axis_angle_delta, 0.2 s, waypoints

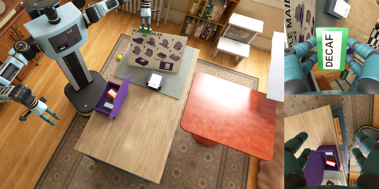R 478 -352 1124, 25 6 -97, -93 -25 -26, 86, tips 19 -51 131, 19 51 131, -19 51 131, -19 -51 131. L 346 447 1143, 42 -31 -85, 66 -55 52, 48, tips 19 33 130, 19 -32 131, -19 -32 131, -19 32 131. Base. Camera 1009 -222 2094, -29 31 -90, 66 75 5

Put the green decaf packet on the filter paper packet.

right position: 0.0 0.0 0.0; gripper: 8.6; thumb: 0.0 -0.1 0.0; index: 0.0 0.0 0.0; middle: 0.0 0.0 0.0; ring: 0.0 0.0 0.0
left position: 0.3 -8.6 -0.6; rotation: -0.90 0.22 -0.37 2.3; gripper: 3.3; thumb: 0.0 -1.6 -0.3; index: 0.0 2.5 -0.7; middle: 0.0 2.5 -0.7; ring: 0.0 -2.6 -0.7
base: 0.0 0.0 0.0
